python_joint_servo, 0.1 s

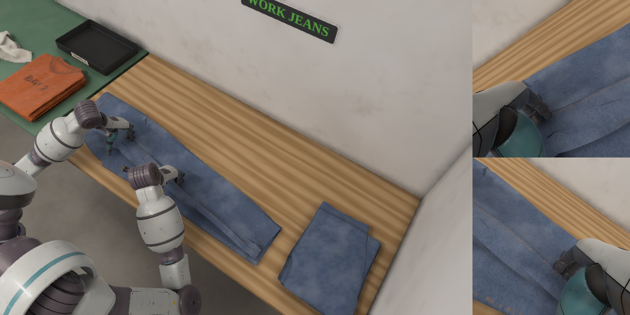R joints 58 22 -36 129 17 -112 45, 600 -60 38, -11 0 -99, 99 0 -11, 100, tips 21 -2 153, 30 118 155, 6 118 154. L joints 54 32 -15 122 30 -107 30, 652 241 41, -18 0 -98, -98 -1 18, 100, tips 21 2 153, 30 -118 155, 5 -118 154. Torso joints 386. Base. Camera 93 -689 1348, 50 31 -81, 58 -81 4
right.servo_j([1.014, 0.385, -0.623, 2.254, 0.289, -1.955, 0.784])
right.gripper.move(0.100)
right.move_thumb(0.021, -0.002, 0.153)
right.move_index(0.030, 0.118, 0.155)
right.move_middle(0.006, 0.118, 0.154)
left.servo_j([0.942, 0.553, -0.265, 2.130, 0.528, -1.862, 0.515])
left.gripper.move(0.100)
left.move_thumb(0.021, 0.002, 0.153)
left.move_index(0.030, -0.118, 0.155)
left.move_middle(0.005, -0.118, 0.154)
torso.move(0.386)
base.move(0.000, 0.000, 0.000)

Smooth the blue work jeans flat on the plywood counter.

right.servo_j([1.004, 0.387, -0.627, 2.273, 0.286, -1.967, 0.790])
right.move_index(0.030, 0.118, 0.154)
left.servo_j([0.925, 0.593, -0.279, 2.168, 0.559, -1.859, 0.557])
left.move_thumb(0.021, 0.001, 0.153)
